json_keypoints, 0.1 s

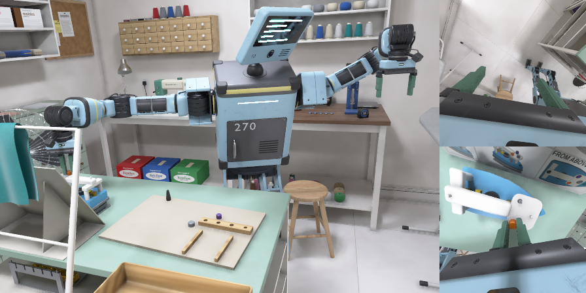R 333 -739 1020, 2 -1 -100, 9 -100 1, 17. L 314 487 1225, 0 0 -100, 0 -100 0, 110. Base. Camera 1521 -241 1460, -95 5 -31, 7 100 -5
{"right": {"points": [330.9, -737.5, 1140.0, 331.5, -720.5, 1019.8, 334.8, -756.9, 1020.2]}, "left": {"points": [313.5, 487.3, 1345.1, 314.2, 422.0, 1225.2, 313.9, 552.0, 1225.0]}, "base": [0.0, 0.0, 0.000]}

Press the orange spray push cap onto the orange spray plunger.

{"right": {"points": [332.4, -739.2, 1128.2, 332.7, -729.8, 1008.1, 334.5, -749.9, 1008.2]}, "left": {"points": [314.7, 484.7, 1345.7, 315.3, 419.8, 1225.7, 315.1, 549.8, 1225.7]}}
